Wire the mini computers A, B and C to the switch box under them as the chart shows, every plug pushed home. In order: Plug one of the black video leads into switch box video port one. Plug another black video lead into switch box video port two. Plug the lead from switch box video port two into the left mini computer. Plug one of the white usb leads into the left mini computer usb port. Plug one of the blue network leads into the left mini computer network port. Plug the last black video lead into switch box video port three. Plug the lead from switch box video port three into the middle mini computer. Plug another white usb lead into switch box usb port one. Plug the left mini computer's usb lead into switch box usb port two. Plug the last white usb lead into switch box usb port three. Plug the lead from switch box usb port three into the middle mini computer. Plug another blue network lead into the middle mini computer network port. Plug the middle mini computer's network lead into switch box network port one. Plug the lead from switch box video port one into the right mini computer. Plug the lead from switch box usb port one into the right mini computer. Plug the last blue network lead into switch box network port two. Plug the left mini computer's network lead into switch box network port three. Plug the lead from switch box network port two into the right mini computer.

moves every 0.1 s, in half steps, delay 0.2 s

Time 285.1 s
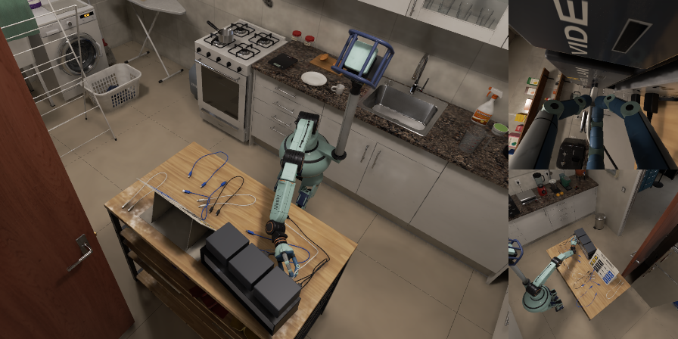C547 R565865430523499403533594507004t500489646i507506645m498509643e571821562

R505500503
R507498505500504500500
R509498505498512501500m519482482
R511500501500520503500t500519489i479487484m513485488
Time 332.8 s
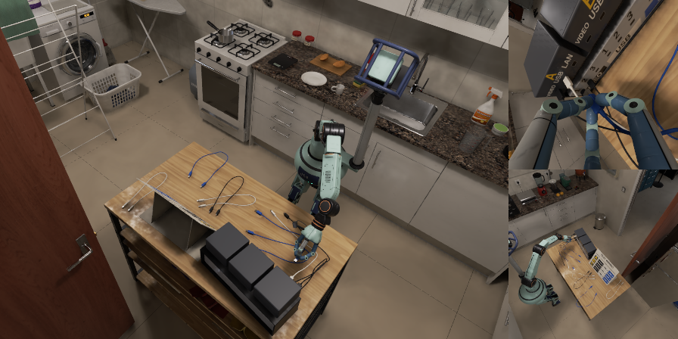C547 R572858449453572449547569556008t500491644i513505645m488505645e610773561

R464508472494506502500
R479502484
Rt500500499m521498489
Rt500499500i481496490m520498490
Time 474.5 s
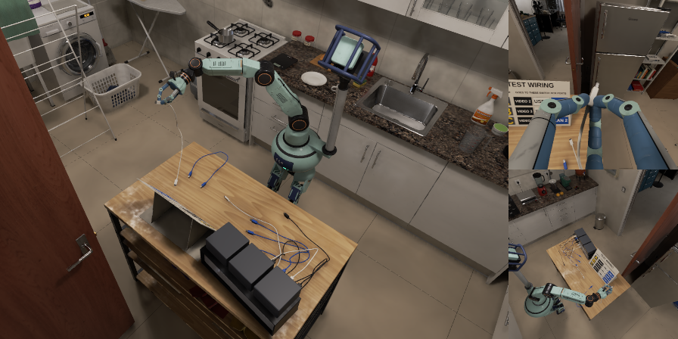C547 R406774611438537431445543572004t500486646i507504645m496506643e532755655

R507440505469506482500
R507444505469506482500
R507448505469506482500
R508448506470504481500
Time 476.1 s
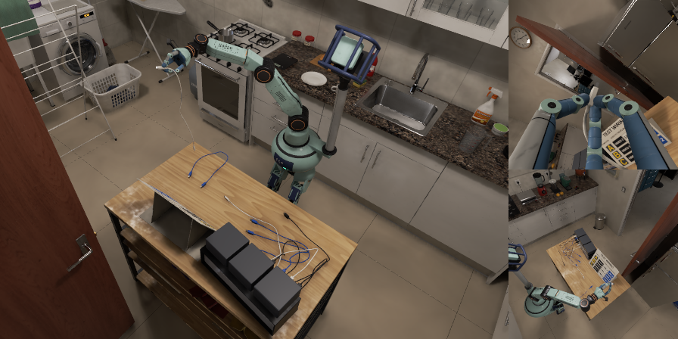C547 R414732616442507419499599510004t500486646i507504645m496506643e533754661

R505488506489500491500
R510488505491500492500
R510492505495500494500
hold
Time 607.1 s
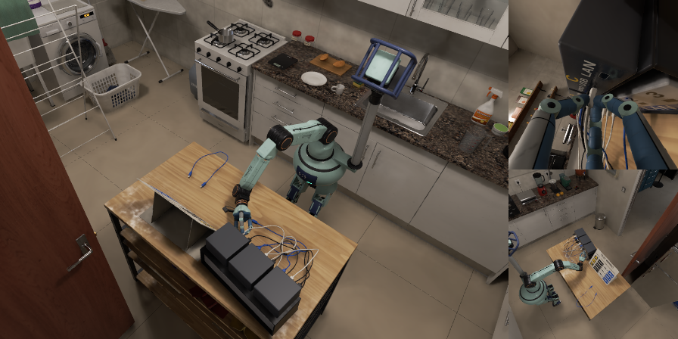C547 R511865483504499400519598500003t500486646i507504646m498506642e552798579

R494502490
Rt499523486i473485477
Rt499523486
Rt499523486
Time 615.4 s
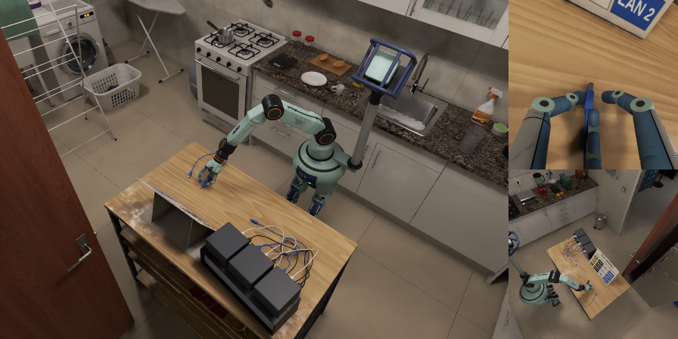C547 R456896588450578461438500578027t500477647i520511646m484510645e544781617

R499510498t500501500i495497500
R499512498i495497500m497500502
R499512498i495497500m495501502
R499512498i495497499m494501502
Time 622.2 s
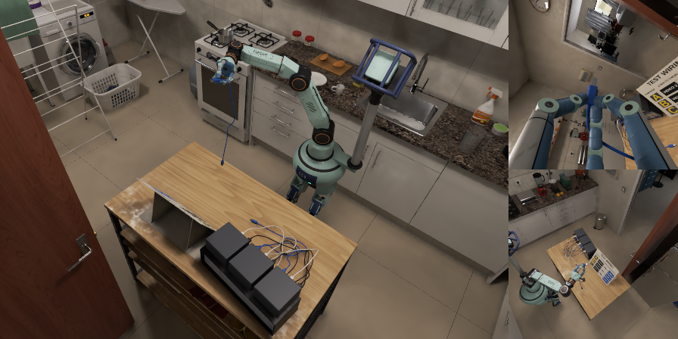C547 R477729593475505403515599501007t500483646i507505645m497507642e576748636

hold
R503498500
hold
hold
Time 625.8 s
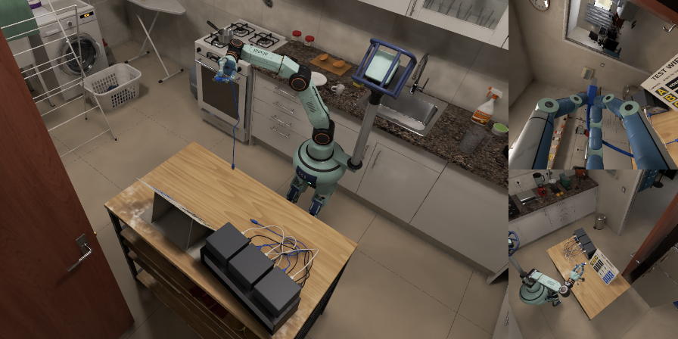C547 R479728593477505403518598500007t500483646i507505645m497507642e576748636

hold
hold
hold
hold
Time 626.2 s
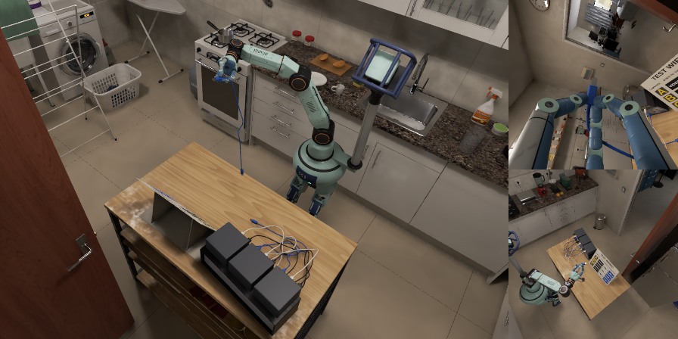C547 R479728593477505403518598500007t500483646i507505645m497507642e576748636

hold
hold
hold
hold
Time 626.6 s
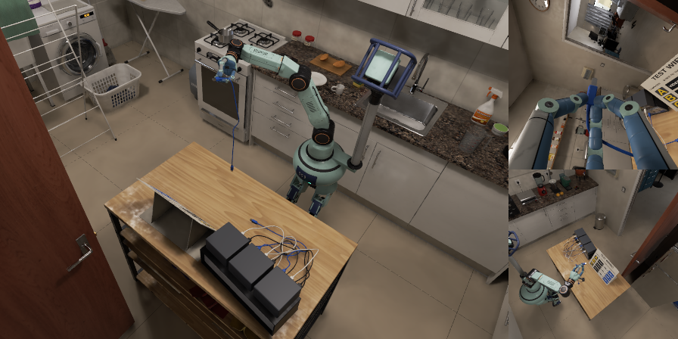C547 R479728593477505403518598500007t500483646i507505645m497507642e576748636

hold
hold
hold
hold
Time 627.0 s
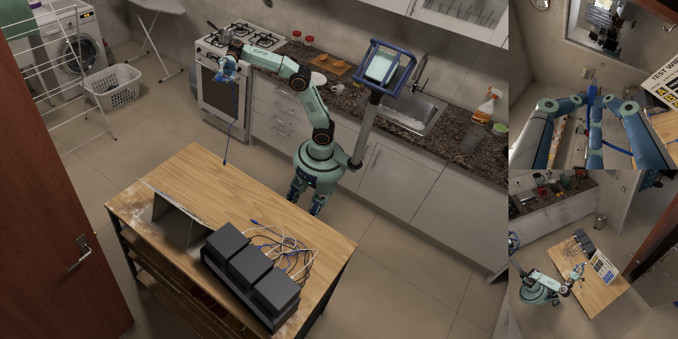C547 R479728593477505403518598500007t500483646i507505645m497507642e576748636

hold
hold
hold
hold
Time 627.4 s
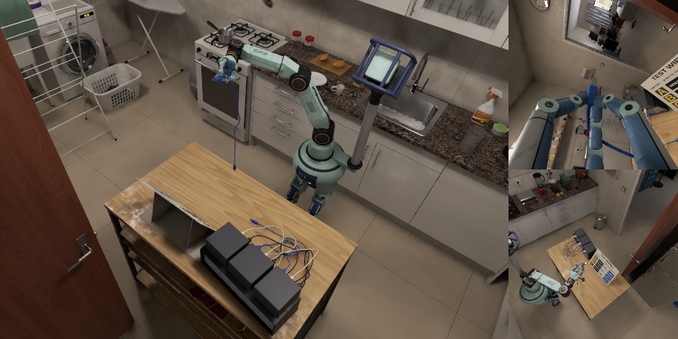C547 R479728593477505403518598500007t500483646i507505645m497507642e576748636

hold
hold
hold
R500500497500498500500
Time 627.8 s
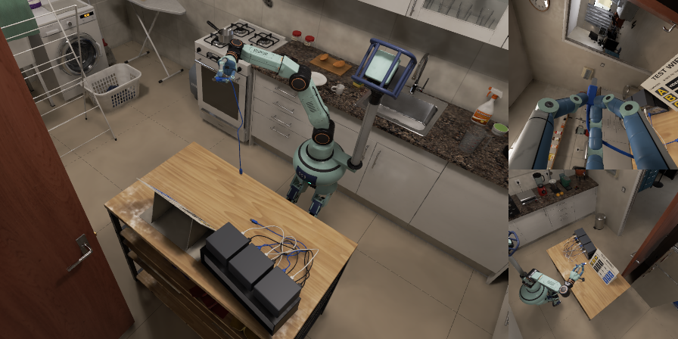C547 R479728593477505403518598500007t500483646i507505645m497507642e576748636

R501502492500494500500
R501504489500492500500
R499510490500492500500
R501516492500494500500
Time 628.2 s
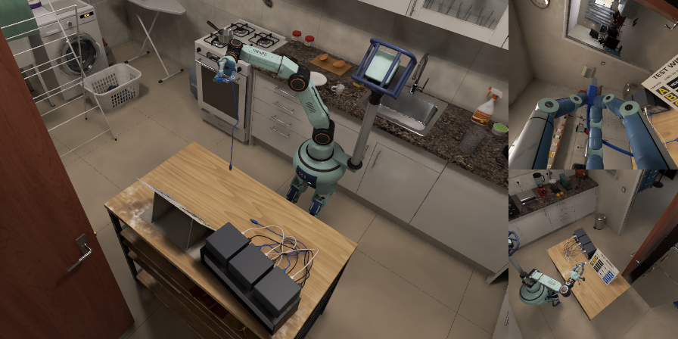C547 R480728592480505402518598501007t500483646i507505645m497507642e575749636

R502518493500494500500
R502520490500492500500
R500522487500490500500
R500518484500488500500
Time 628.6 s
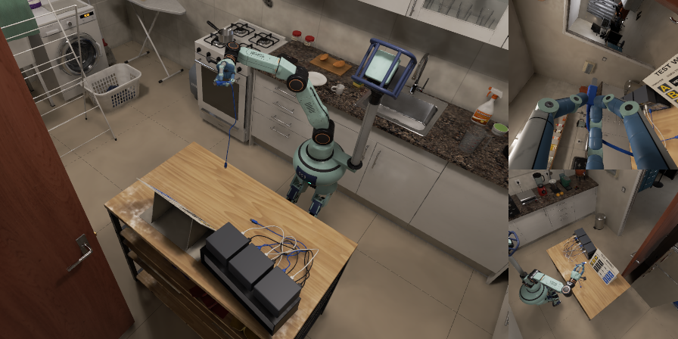C547 R480731590485505401518598502007t500483646i507505645m497507642e573750636

R500516482500486500500
R502520480500486500500
R501528483502486499500
R501534486500488500500
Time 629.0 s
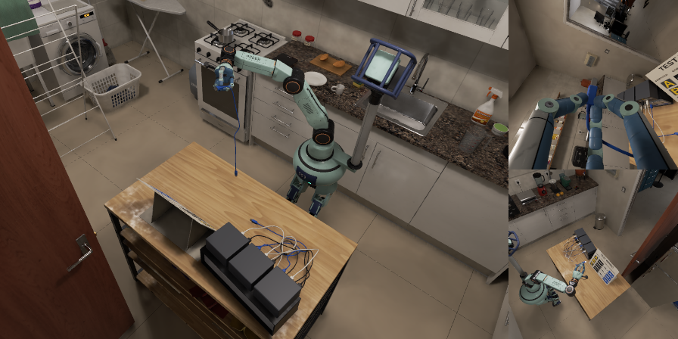C547 R480735586494504400518598503007t500483646i507505645m497507642e568753636

R499540490500492500500
R501534489500492500500
R502526487500490500500
R500520487500490500500
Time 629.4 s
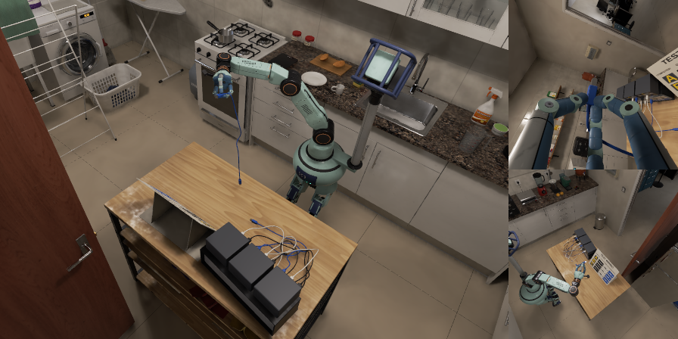C547 R481743583502505400518598505007t500483646i507505645m497507642e565755635

R499514490500492500500
R501514492500494500500
R503520492500494500500
R515538487
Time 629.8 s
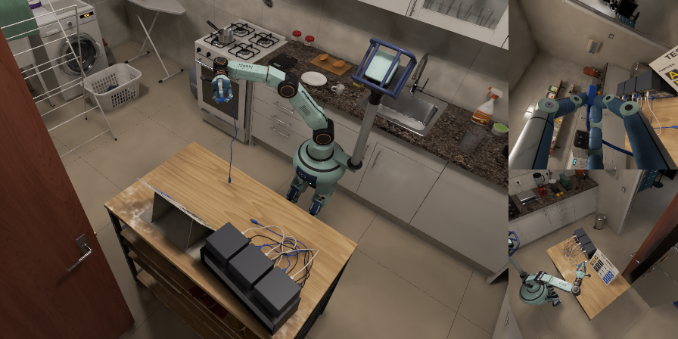C547 R481747580508504400517598506007t500483646i507505645m497507642e562758634

R531556481500496500500
R552564474t500519491i480487485m511488491
R560566472t500521489i477486482m513487488
R565568471t500523487i475484479m516485486
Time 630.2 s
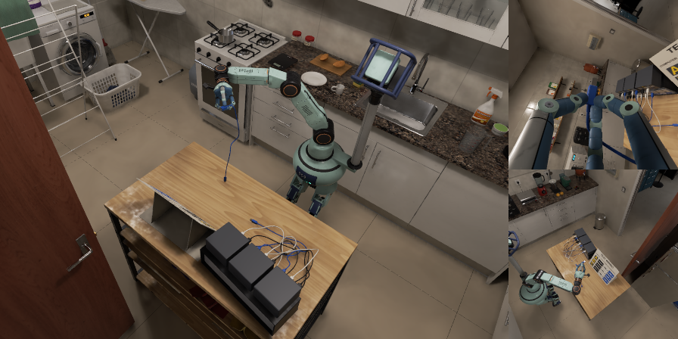C547 R486757577511504401517598506007t500483646i507505645m497507642e565756632

R562570471t500525486i474484478m517485485
R562568471
R562568468
R559568468
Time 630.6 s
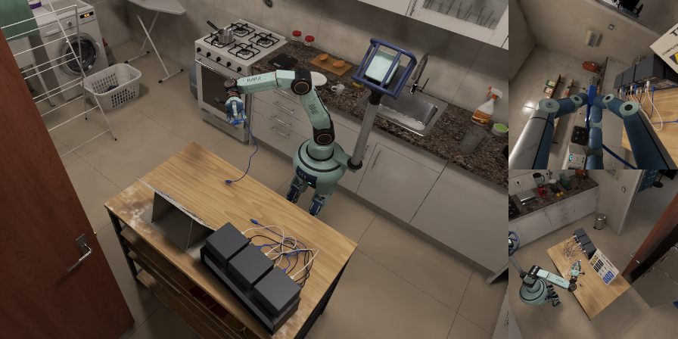C547 R500772570511504401517598506006t500483646i507505645m497507642e576748628

R559570465
R559568465502500499500
R560568462
R557568462500498500500
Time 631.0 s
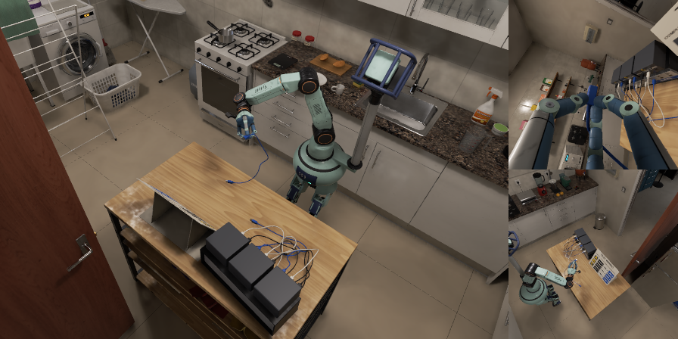C547 R514787563511504401517598506006t500484646i507505645m497507642e584745625

R556570460
R553570457
R552568456
R555570453
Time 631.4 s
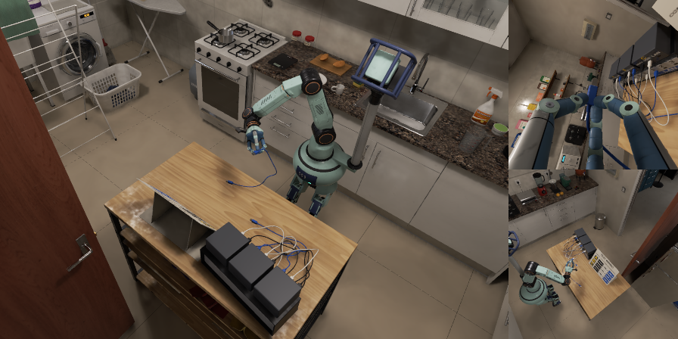C547 R526802555511504401517598506006t500484646i507505645m497507642e586744622

R552568453
R549570450
R546568450
R545568448500502500500
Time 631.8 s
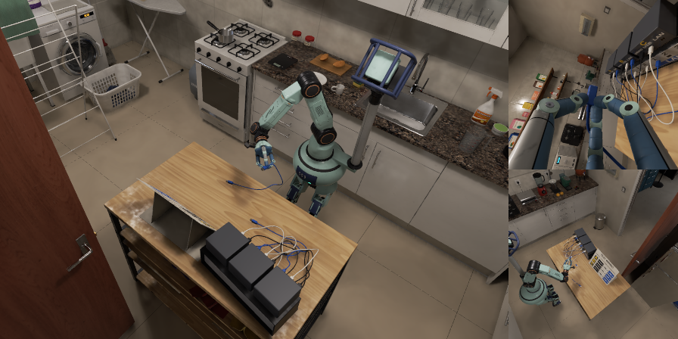C547 R538817544512504401517598506006t500484646i507505645m497507642e584746618

R542568445
R537568442
R530570437
R516570436
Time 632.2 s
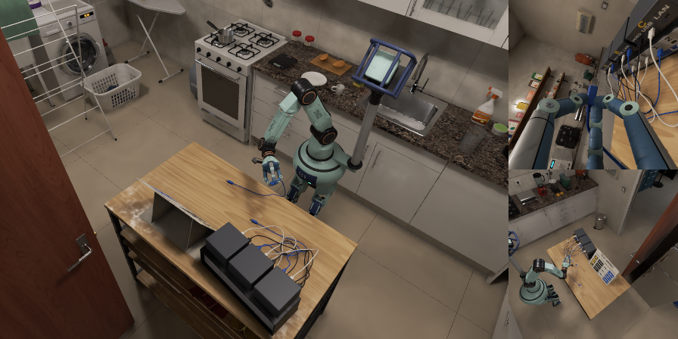C547 R548832532511504401517598506006t500484646i507505645m497507642e578751610

R498568436
R473568444
R452568454
R439566466
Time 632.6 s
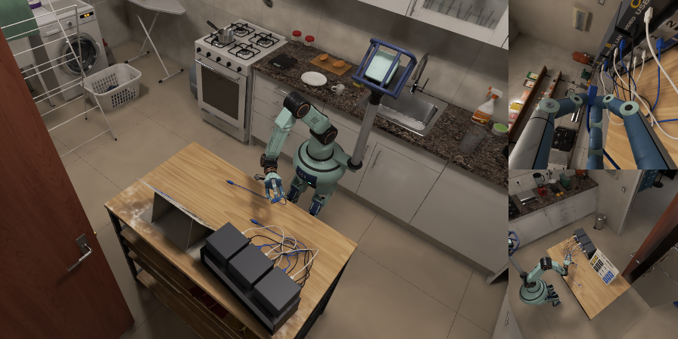C547 R550848518512505401517598507006t500484646i507505645m497507642e570761597

R433568474
R430568483
R427566489
R426564490
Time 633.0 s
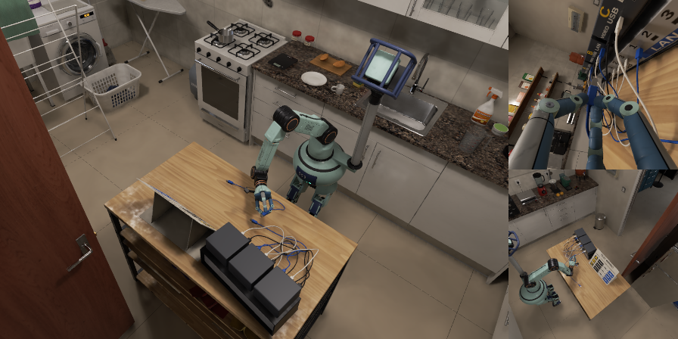C547 R537863511512505401517598507006t500484646i507505645m497507642e559776590

R429564485
R440564467
R457560447
R477550436
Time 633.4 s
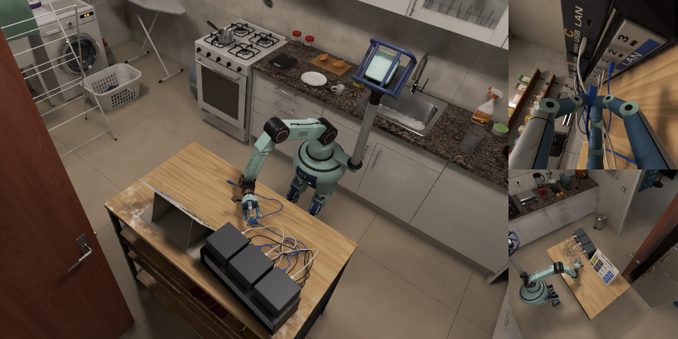C547 R523875508512505401517598507006t500484646i507505645m497507642e548793588

R488536434
R497522444
R499510459
R499502477
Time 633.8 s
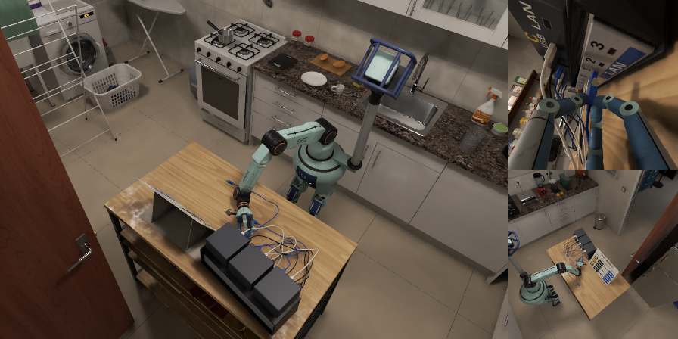C547 R517887494512505401517598507006t500484646i507505645m497507642e547808581

Rt500519490i479487484m511488490
Rt500517491i481488486m510489492
hold
Rt500518491
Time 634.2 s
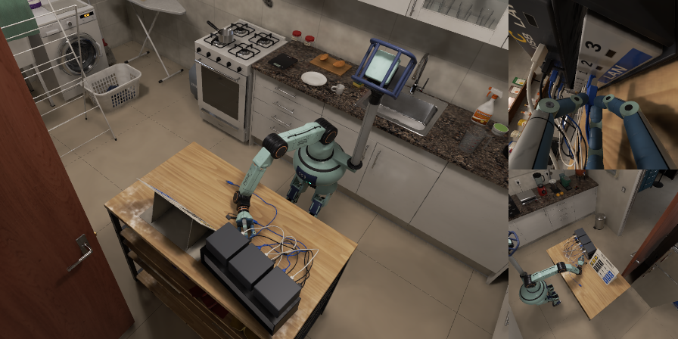C547 R517888490511505401517598507006t500483646i507505645m497507642e548811579

hold
hold
hold
hold
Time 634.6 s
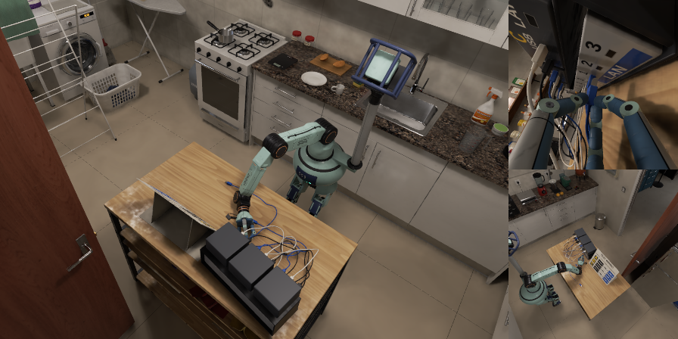C547 R517888490511505401517598507007t500483646i507505646m497507642e548811579

R492500488503500497500
R485502479507502496500
R484502482506502498500
R488502486
